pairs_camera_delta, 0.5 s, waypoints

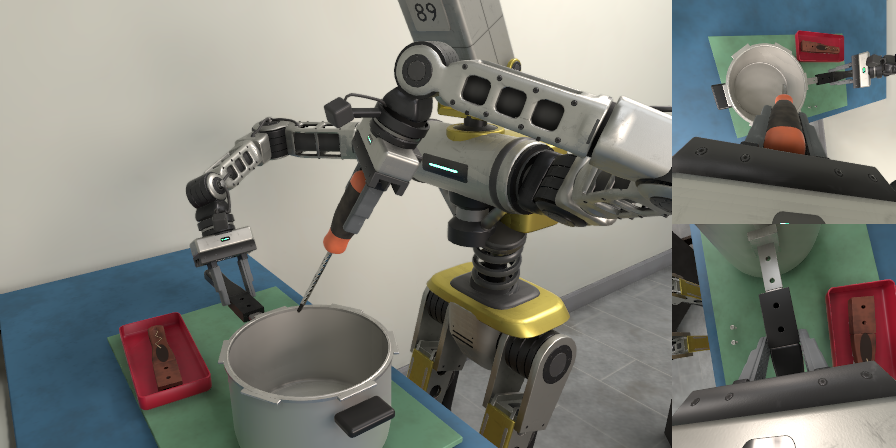R -185 135 1042, 30 95 -9, -84 22 -50, 41. L 19 -14 727, -41 77 49, -15 -58 80, 35. Base. Camera 611, -3 -94 -35

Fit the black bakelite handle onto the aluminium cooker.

R: position x=+10 y=+4 z=-15 rotation rx=+0.3 ry=+0.1 rz=-0.1 grip=-10 | L: position x=+0 y=+0 z=+0 rotation rx=+0.0 ry=+0.0 rz=+0.1 grip=-10
